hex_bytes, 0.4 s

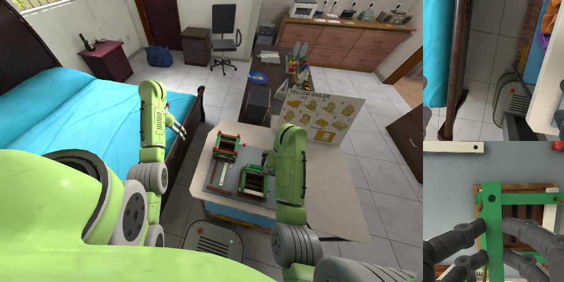R 263 625 286, 0 100 2, -24 2 -97, 11, tips 18 -13 146, 18 14 146, -18 15 146, -18 -12 146. L -213 566 443, 0 100 0, 100 0 -9, 126, tips 18 74 147, 18 -74 147, -18 -74 147, -18 74 147. Base. Camera 780, 0 81 58, 100 0 0

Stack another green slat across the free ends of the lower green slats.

751B5E83E7F280F821FFF800800800800800800800800800800800800800800800800800800000800800800800800800800800800800800800800800800
